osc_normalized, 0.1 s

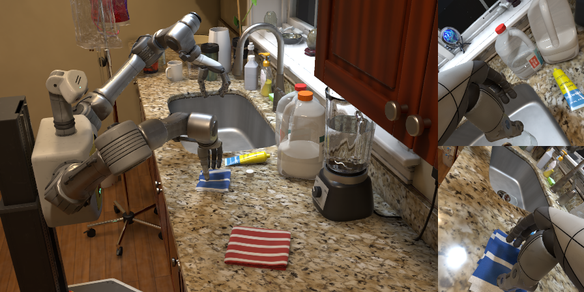R 487 -138 962, 1 1 -100, 40 92 1, 57, tips 12 11 134, 25 84 135, 6 84 135, -11 85 131. L 563 101 1133, 2 0 -100, -100 6 -2, 40, tips 14 -23 134, 25 -79 135, 6 -79 135, -11 -79 131. Camera 235 -1498 1730, 19 88 -44, 97 -22 -3

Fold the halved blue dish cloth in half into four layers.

[-0.002, -0.031, -0.006, 0.009, -0.011, 0.022, 0.00, 0.004, 0.022, 0.000, 0.000, 0.000, 0.000, 0.000, 0.000, 0.000, 0.000, 0.000, 0.000, 0.000, 0.000, 0.000, 0.000, 0.000, 0.000, 0.21, 0.000, 0.000, 0.000, 0.000, 0.000, 0.000, 0.000, 0.000, 0.000, 0.000, 0.000, 0.000]
